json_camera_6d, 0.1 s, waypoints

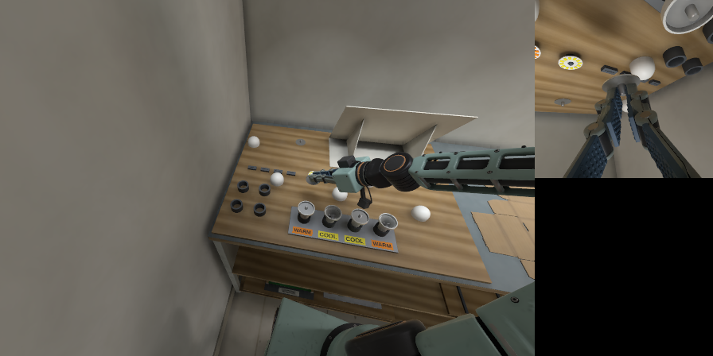R 162 -5 723, -47 3 88, -75 51 -42, 9. Base. Camera 693, 0 -64 -77
{"arm": {"position": [0.162, -0.005, 0.723], "rotation": [0.462, 0.859, 0.220, -0.751, 0.511, -0.418], "gripper": 0.009}, "base": [0.000, 0.000, 0.000]}

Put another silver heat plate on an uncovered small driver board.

{"arm": {"position": [0.202, 0.049, 0.678], "rotation": [0.474, 0.850, 0.228, -0.727, 0.524, -0.444], "gripper": 0.007}, "base": [0.000, 0.000, 0.000]}
